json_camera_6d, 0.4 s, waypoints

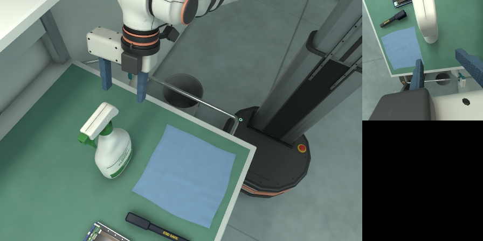R -89 -54 555, -14 71 69, -93 -34 16, 70. Camera 1523, 9 -46 -89
{"arm": {"position": [-0.089, -0.054, 0.555], "rotation": [-0.353, 0.619, -0.702, -0.925, -0.342, 0.165], "gripper": 0.070}}

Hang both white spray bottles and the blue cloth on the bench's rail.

{"arm": {"position": [-0.098, -0.038, 0.476], "rotation": [-0.364, 0.546, -0.755, -0.899, -0.419, 0.130], "gripper": 0.070}}
